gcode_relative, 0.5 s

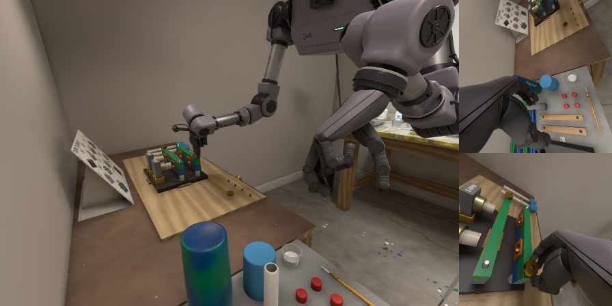R 400 -397 139, -2 0 -100, -45 -89 1, 17, tips 6 31 123, 22 66 125, 5 60 123, -12 43 56, -28 40 51. L 449 343 297, 4 38 -93, -52 80 30, 65, tips 15 -7 125, 24 -86 125, 5 -87 125, -11 -40 66, -27 -37 60. Base. Camera 772 510 466, -49 -81 -32, -84 53 -5

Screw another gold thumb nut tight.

T1 G91 G1 X0.0 Y0.0 Z0.0 A0.0 B0.0 C0.0 S34.4
T1 M100 (thumb) 4.8 -10.9 0.5
T1 M100 (index) 1.2 6.7 0.2
T1 M100 (middle) 0.0 13.2 1.8
T1 M100 (ring) -0.2 -1.5 5.9
T1 M100 (little) 0.6 -1.2 4.3
T2 G91 G1 X0.0 Y0.0 Z0.0 A0.0 B0.0 C0.0 S64.8
